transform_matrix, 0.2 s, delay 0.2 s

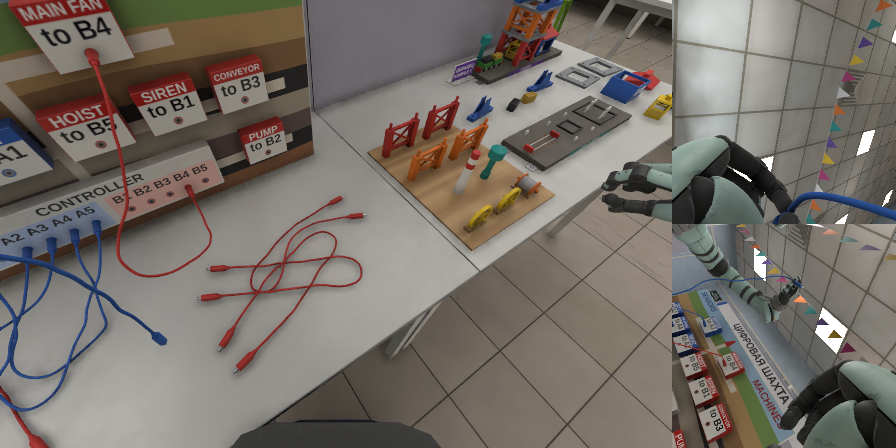R 412 -305 262, 54 68 -50, -4 62 79, 7, tips 15 26 90, 15 54 91, 5 36 62. L 340 175 615, -38 -89 -24, 32 12 -94, 0, tips 14 -32 90, 16 -44 91, 5 -38 53. Base. Head 0 41. Camera 183 -1 506, 60 0 -80, 0 -100 0
right matrix: -0.841 -0.036 0.539 0.412 0.407 0.615 0.675 -0.305 -0.356 0.788 -0.503 0.262; gripper: 0.007; thumb: 0.015 0.026 0.090; index: 0.015 0.054 0.091; middle: 0.005 0.036 0.062
left matrix: -0.867 0.319 -0.384 0.340 0.438 0.117 -0.892 0.175 -0.240 -0.940 -0.241 0.615; gripper: 0.000; thumb: 0.014 -0.032 0.090; index: 0.016 -0.044 0.091; middle: 0.005 -0.038 0.053
base: 0.000 0.000 0.000
head: -0.001 0.721

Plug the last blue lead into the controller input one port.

right matrix: -0.842 -0.035 0.539 0.412 0.407 0.615 0.675 -0.304 -0.356 0.787 -0.504 0.262; middle: 0.005 0.037 0.062
left matrix: -0.867 0.319 -0.384 0.340 0.438 0.117 -0.891 0.175 -0.240 -0.940 -0.241 0.615; thumb: 0.016 -0.042 0.084; index: 0.018 -0.034 0.085
base: 0.000 0.000 -0.001
head: 0.002 0.721
